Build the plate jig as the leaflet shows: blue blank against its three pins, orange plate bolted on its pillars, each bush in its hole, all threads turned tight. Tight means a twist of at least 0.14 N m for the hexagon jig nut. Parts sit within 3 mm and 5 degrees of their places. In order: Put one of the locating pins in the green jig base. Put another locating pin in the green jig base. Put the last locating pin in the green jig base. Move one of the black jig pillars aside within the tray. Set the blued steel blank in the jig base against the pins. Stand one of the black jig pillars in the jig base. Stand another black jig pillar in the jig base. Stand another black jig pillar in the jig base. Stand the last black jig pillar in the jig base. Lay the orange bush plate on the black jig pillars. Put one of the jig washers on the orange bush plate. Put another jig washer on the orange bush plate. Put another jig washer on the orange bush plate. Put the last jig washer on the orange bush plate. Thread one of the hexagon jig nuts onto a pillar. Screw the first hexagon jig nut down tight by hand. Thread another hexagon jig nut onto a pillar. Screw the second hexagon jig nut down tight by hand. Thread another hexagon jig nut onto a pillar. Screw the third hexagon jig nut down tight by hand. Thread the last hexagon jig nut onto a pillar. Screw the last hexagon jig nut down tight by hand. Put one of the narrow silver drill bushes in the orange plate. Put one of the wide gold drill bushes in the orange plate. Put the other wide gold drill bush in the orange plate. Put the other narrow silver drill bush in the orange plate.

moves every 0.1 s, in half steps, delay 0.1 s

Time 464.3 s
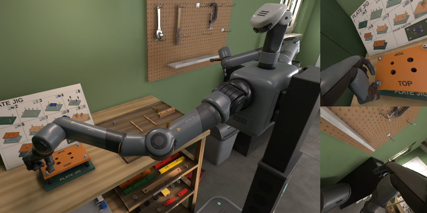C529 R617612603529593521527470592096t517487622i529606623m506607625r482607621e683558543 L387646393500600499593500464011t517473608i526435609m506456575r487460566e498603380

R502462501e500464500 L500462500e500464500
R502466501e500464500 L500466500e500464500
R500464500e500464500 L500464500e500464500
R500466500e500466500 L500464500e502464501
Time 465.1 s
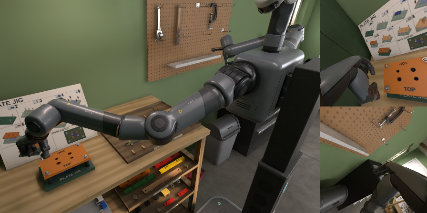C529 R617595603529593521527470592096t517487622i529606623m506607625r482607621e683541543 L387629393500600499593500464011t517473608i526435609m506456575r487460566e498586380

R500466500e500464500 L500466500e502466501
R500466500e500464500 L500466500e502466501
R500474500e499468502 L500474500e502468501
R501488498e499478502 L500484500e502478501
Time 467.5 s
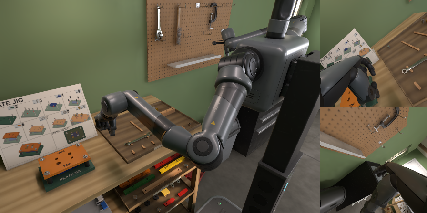C529 R617586603529593521527470592096t517487622i529606623m506607625r482607621e683531544 L445632433499600500563500422008t517471607i525437609m506456575r487460567e530593360

L588520563500528500500
L589520564499530497500
L589520564499530497500
L589520564501530498500
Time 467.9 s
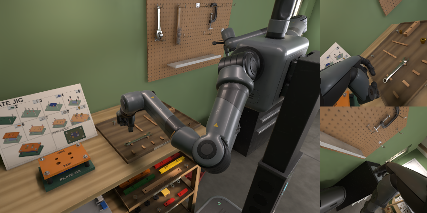C529 R617586603529593521527470592096t517487622i529606623m506607625r482607621e683531544 L464636447499600500545500411008t517471607i525437609m506456575r487460567e534594359

L588518563501528498500
L588518563501528498500
L588518563500528500500
L588520563500530500500
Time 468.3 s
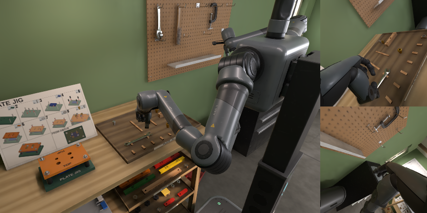C529 R617586603529593521527470592096t517487622i529606623m506607625r482607621e683531544 L484640460500600500525500403008t517471607i525437609m506456575r487460567e534596360

L588518563501530498500
L589520564501528498500
L588520563501528498500e492528538
L588518563501528498500e492532545
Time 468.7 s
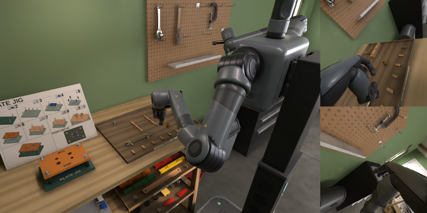C529 R617586603529593521527470592096t517487622i529606623m506607625r482607621e683531544 L503644474499600500504500400008t517471607i525437609m506456575r487460567e531600366

L588518563500528500500e489532548
L588518563500528500500e489530553
R500500500 L588520563501528498500e490530558
L586522562501530498500e492530562
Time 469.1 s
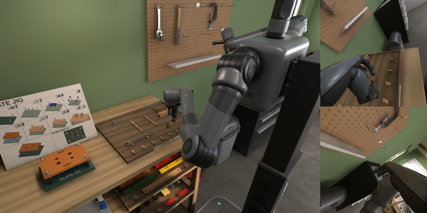C529 R617586603529593521527470592096t517487622i529606623m506607625r482607621e683531544 L522648488499600500482500402008t517471607i525437609m506456575r487460567e529607376

L576522556501530498500
L565524546501528498500
L549528535501528498500
L532530524501528498500
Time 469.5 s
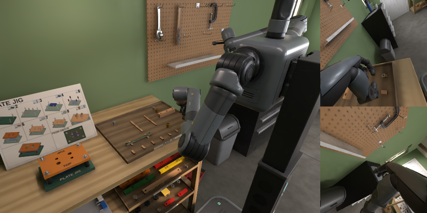C529 R617586603529593521527470592096t517487622i529606623m506607625r482607621e683531544 L539653499500600500461500408008t517471607i525437609m506456575r487460567e527612389

L517530511501528498500
L505526503501526498500
L500520500500516500500
L500512500500506500500
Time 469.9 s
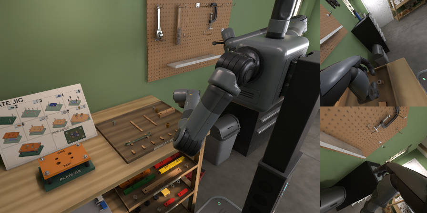C529 R617586603529593521527470592096t517487622i529606623m506607625r482607621e683531544 L544659503500600500443500418008t517471607i525437609m506456575r487460567e523611395

L501508498
L500504500
hold
L500500500
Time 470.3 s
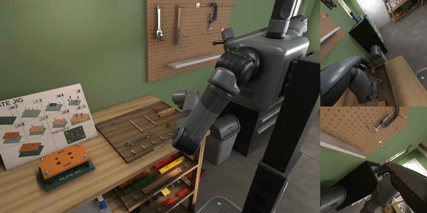C529 R617586603529593521527470592096t517487622i529606623m506607625r482607621e683531544 L544661503500600500441500419008t517471607i525437609m506456575r487460567e522611396

hold
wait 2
L500504500500502500500
L500508500500504500500
L500510500500504500500
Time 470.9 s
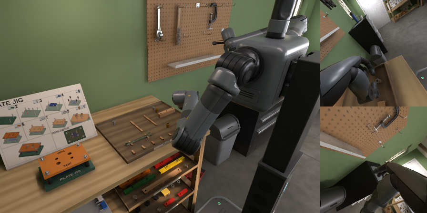C529 R617586603529593521527470592096t517487622i529606623m506607625r482607621e683531544 L544662503500600500440500420008t517471607i525437609m506456575r487460567e522611396

L500510500500506500500
L500510500500506500500
L500510500500506500500
L500512500500506500500
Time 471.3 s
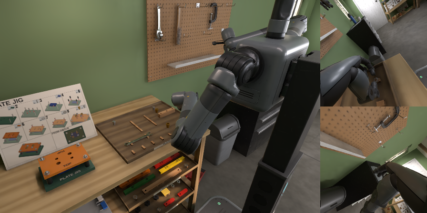C529 R617586603529593521527470592096t517487622i529606623m506607625r482607621e683531544 L544664503500600500437500422008t517471607i525437609m506456575r487460567e521611397

L499512502500508500500
L499510502503508499500
L500508500503510499500
L500508500500510500500
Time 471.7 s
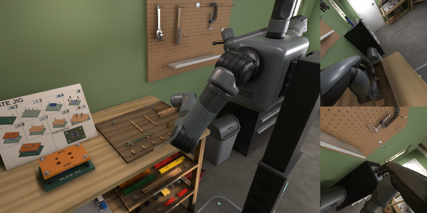C529 R617586603529593521527470592096t517487622i529606623m506607625r482607621e683531544 L543667503500600501433501426008t517471607i525437609m506456575r487460567e520611398

L500504500500508500500
hold
hold
Lt500497500i500504500
Lt500495500i500505500
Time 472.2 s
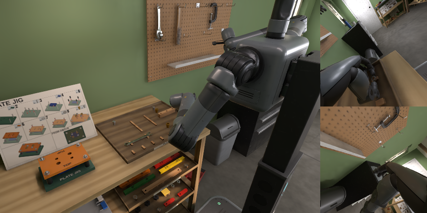C529 R617586603529593521527470592096t517487622i529606623m506607625r482607621e683531544 L544667503500600501429501429008t517471607i525437609m506456575r487460567e519610399

Li500505500
Lt500497500i500505500
Lt500501500i500502499r500500499
Lt501499498i500503497m500500497r500500497
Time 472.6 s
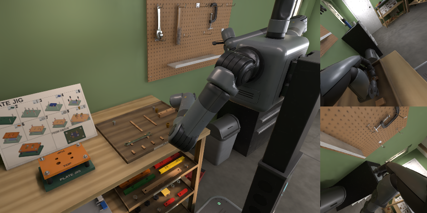C529 R617586603529593521527470592096t517487622i529606623m506607625r482607621e683531544 L544667503500600501429501429002t517467608i525442610m506456575r487460567e519610399

L500500500t501498498
Lt501495498i500504498m500500497r500500497
Li500504499m500500497r500500497
Lm500500497r500500497
